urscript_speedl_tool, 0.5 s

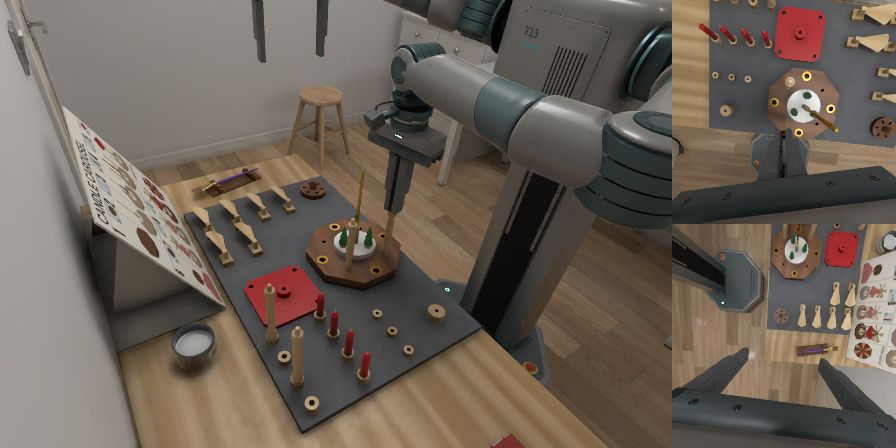R -82 278 953, 0 100 0, -88 0 -47, 128. L 138 459 647, -1 100 -1, -73 0 68, 7. Base. Camera 622, 4 62 78, 100 -6 0

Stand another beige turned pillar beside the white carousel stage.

speedl(in_tool([0.000, 0.001, 0.000, 0.00, 0.00, 0.00]), a=5) # right
rq_move(0) # right
speedl(in_tool([0.002, 0.001, -0.018, 0.00, 0.00, 0.00]), a=5) # left
rq_move(254) # left
set_base([0.000, 0.000, 0.000])
